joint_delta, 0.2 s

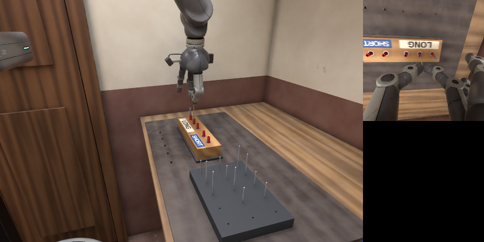R joints -2 50 10 93 -13 42 -89, 642 134 166, 0 12 -99, 2 99 12, 0, tips 0 -13 176, 30 95 176, 0 9 178, -30 100 174. Torso joints 925. Camera 399 -584 397, 24 89 -40, 96 -27 -3

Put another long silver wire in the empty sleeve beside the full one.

R499514499492500493503501t500507497i500500500m500489495r500500500
